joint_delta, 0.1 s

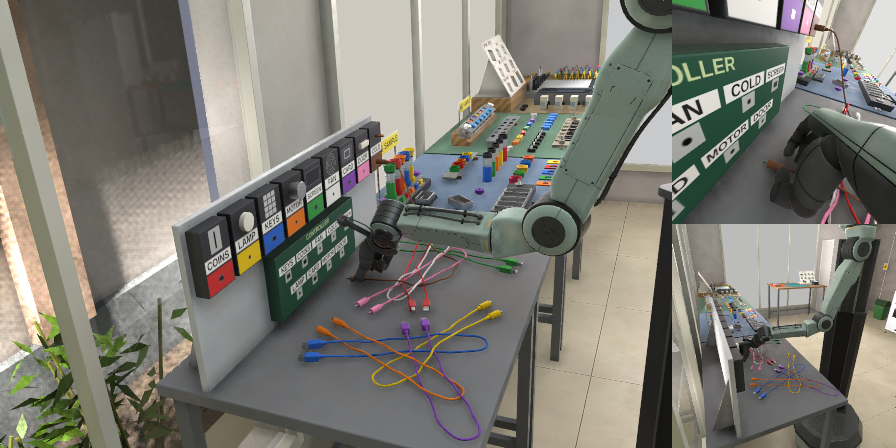R joints 52 15 74 -35 -60 93, 395 -547 868, 34 -26 -91, -60 -80 0, 10, tips 22 36 129, 23 77 131, 8 52 89, -13 49 79. Torso joints 781. Base. Camera 831 767 1550, -26 -89 -36, -95 31 -8

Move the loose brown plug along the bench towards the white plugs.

R498513460488518524501t500499500i500500500m500500500r500500499 B500500500
